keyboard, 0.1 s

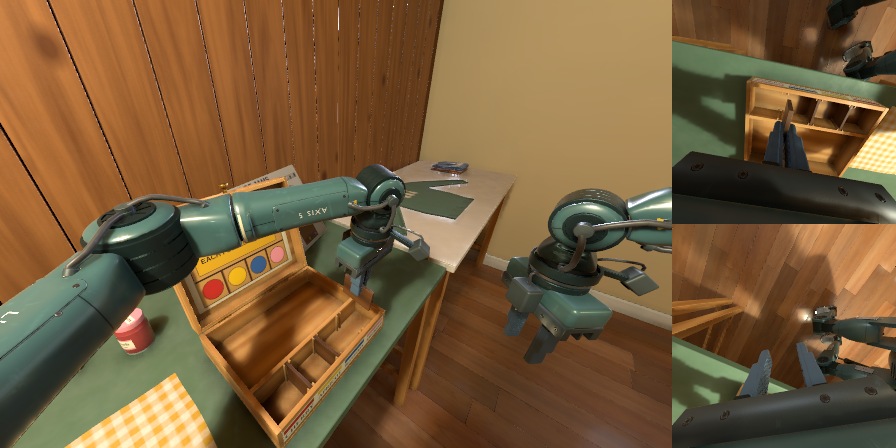R 287 335 248, -1 100 -2, 3 -2 -100, 36. L 44 332 367, -10 99 8, -68 -1 -74, 5. Base. Camera 507, 0 47 88, 100 0 0

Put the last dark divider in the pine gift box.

L> x5 B 4 -2 0.7
